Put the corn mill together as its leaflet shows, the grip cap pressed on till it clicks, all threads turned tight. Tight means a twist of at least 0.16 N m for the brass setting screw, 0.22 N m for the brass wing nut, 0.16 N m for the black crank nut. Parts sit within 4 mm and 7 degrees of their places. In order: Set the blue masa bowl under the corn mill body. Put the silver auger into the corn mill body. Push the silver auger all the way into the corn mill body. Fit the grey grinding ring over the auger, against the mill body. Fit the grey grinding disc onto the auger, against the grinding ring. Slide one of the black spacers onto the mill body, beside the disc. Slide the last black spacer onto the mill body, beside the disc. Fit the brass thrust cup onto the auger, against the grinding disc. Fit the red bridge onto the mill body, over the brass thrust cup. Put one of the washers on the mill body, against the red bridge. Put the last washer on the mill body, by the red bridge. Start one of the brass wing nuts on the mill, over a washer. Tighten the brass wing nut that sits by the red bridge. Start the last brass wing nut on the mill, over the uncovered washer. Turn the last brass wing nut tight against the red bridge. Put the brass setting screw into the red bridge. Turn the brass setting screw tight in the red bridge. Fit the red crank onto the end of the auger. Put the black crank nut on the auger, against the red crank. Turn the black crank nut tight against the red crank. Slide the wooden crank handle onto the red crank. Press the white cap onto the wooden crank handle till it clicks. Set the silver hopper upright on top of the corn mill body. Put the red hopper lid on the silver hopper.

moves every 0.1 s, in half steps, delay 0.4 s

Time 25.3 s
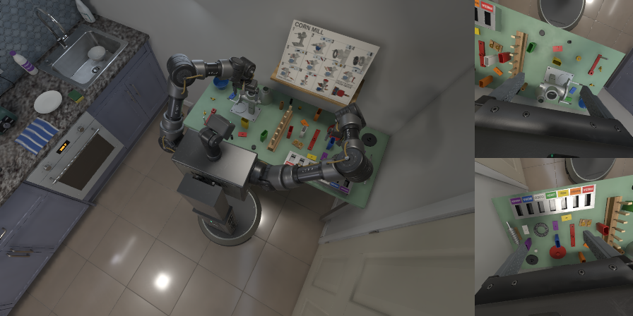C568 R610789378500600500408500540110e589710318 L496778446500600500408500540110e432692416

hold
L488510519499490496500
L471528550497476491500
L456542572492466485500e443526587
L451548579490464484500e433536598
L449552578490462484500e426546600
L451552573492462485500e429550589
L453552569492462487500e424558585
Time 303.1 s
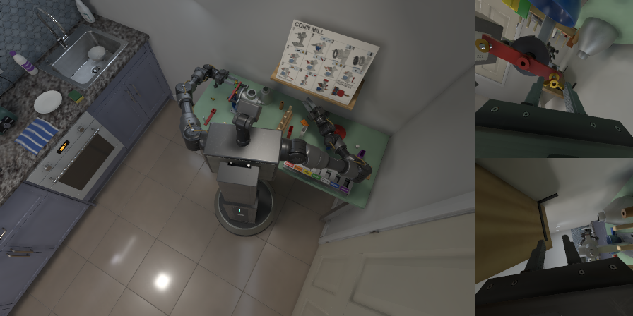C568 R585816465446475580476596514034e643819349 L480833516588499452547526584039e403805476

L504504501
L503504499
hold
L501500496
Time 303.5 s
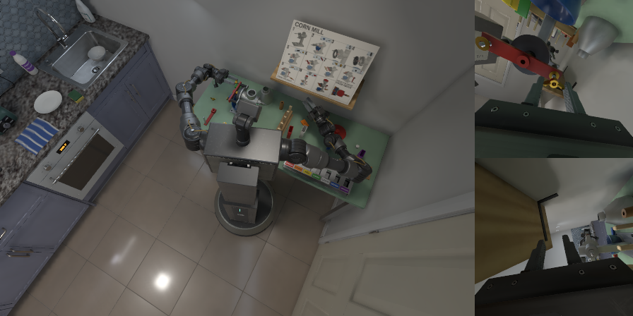C568 R585816465446475580476596514034e643819349 L480832516588499452547526584039e403805476

hold
hold
hold
hold
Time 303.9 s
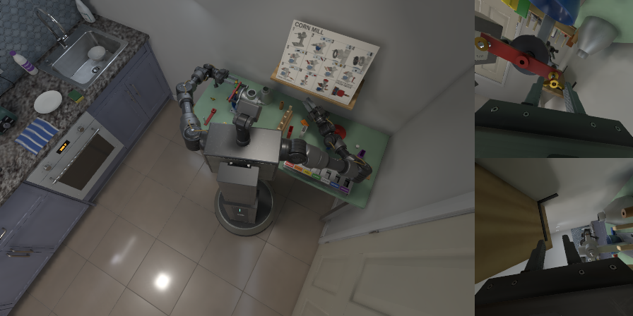C568 R585816465446475580476596514034e643819349 L480832516588499452547526585039e404805476

hold
hold
hold
hold
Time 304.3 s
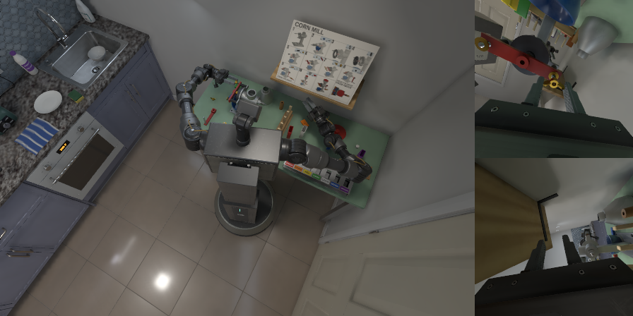C568 R585816465446475580476596514034e643819349 L480832516588499452547526585039e403805476

hold
hold
hold
hold
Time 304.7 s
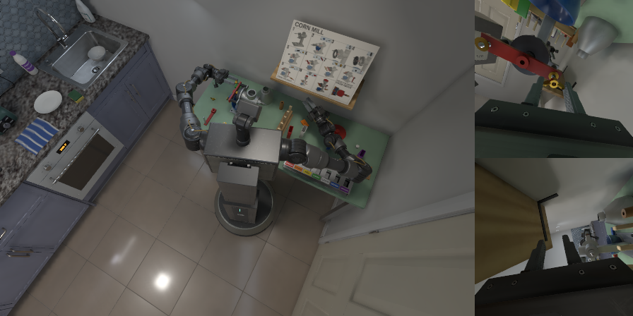C568 R585816465446475580476596514034e643819349 L480832516588499452547526585039e403805476

hold
L498500499
hold
L497500501
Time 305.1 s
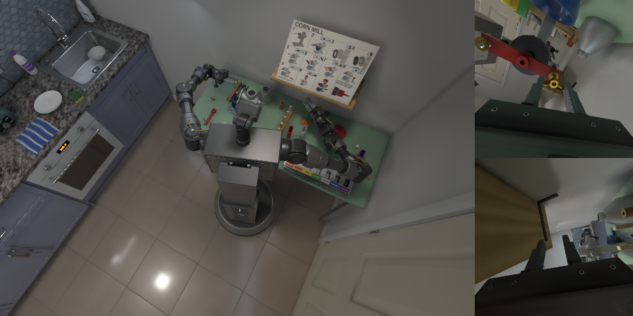C568 R585816465446475580476596514034e643819349 L480832516588499452547526585039e403805476

hold
hold
hold
hold
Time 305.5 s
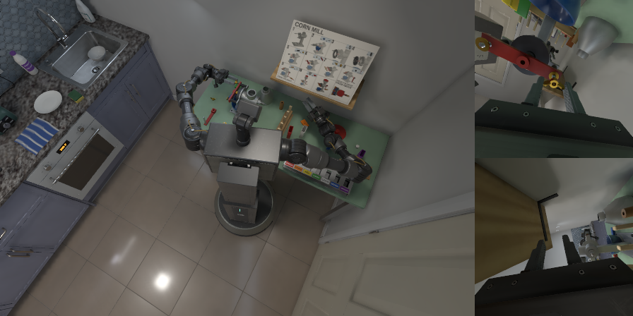C568 R585816465446475580476596514034e643819349 L480832516588499452547526584039e403805476

hold
hold
hold
hold
